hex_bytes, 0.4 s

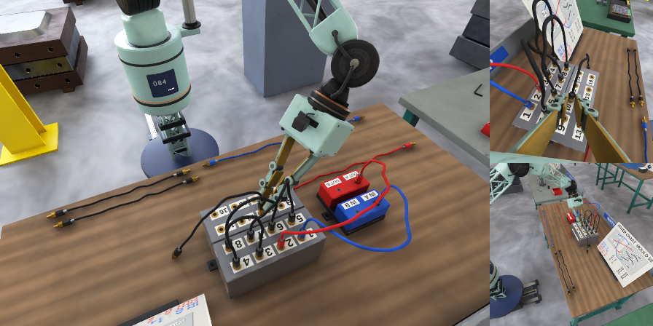R 41 560 404, -48 81 -33, -58 -1 82, 16. Base. Camera 721, -2 73 68, 100 3 0

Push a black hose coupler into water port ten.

7A27FC87F800800800FF4800800800
